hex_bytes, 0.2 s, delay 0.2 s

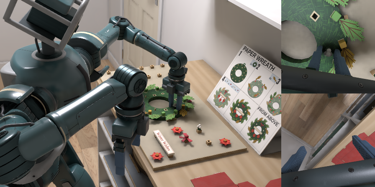R -10 628 790, 0 100 0, 30 0 96, 110. L 173 891 1459, 2 100 -2, 75 -3 -66, 28. Base. Camera 1778, 2 50 87, 100 -3 0

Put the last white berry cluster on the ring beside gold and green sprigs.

8008008008008008000008008096DA800800800BF1800800800
